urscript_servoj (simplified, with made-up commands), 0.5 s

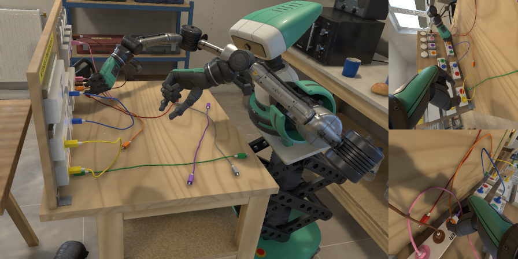R joints 127 46 -99 87 87 -41 -77, 756 -164 59, 88 -19 -44, -1 91 -41, 6, tips 16 32 124, 16 63 125, 6 44 74, -10 40 66, -22 39 60. L joints 151 80 -94 119 98 -64 -41, 551 267 179, 66 25 -71, -35 94 0, 18, tips 15 -23 124, 15 -70 125, 6 -43 74, -10 -40 66, -21 -39 59. Torso joints 88. Base. Camera 715 1016 569, -26 -83 -50, -96 25 9
right: servoj([2.2126, 0.7993, -1.7256, 1.5260, 1.5216, -0.7230, -1.3450])
right: rq_move(239)
right: set_thumb([0.016, 0.032, 0.124])
right: set_index([0.016, 0.063, 0.125])
right: set_middle([0.006, 0.044, 0.074])
right: set_ring([-0.010, 0.040, 0.066])
right: set_little([-0.022, 0.039, 0.060])
left: servoj([2.6355, 1.3937, -1.6450, 2.0732, 1.7145, -1.1138, -0.7114])
left: rq_move(206)
left: set_thumb([0.015, -0.023, 0.124])
left: set_index([0.015, -0.070, 0.125])
left: set_middle([0.006, -0.043, 0.074])
left: set_ring([-0.010, -0.040, 0.066])
left: set_little([-0.021, -0.039, 0.059])
set_torso([0.088])
set_base([0.000, 0.000, 0.0000])

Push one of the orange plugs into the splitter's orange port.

right: servoj([2.2128, 0.7996, -1.7259, 1.5266, 1.5203, -0.7225, -1.3443])
right: rq_move(255)
right: set_thumb([0.015, 0.040, 0.124])
right: set_index([0.016, 0.056, 0.125])
right: set_middle([0.006, 0.044, 0.075])
right: set_little([-0.021, 0.039, 0.059])
left: rq_move(207)
left: set_ring([-0.010, -0.041, 0.065])
left: set_little([-0.021, -0.039, 0.060])
set_base([0.000, 0.000, 0.0001])
